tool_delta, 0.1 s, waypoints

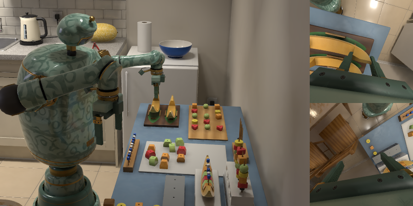R -140 591 1235, 0 100 0, 41 0 91, 110. L 15 832 2242, 1 100 0, 9 0 100, 49. Base. Camera 1721, 0 37 93, 100 -1 0

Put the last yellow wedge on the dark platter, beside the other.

R500500500500500500500 L501498512500500500496 B500500500
